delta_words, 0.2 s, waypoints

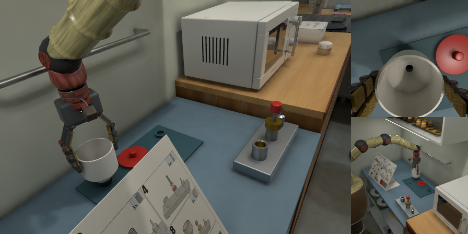R -251 409 495, 0 100 0, 75 0 66, 99. Base. Camera 524, -4 53 85, 100 8 0

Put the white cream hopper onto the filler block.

R up 1 close 5 B500500500
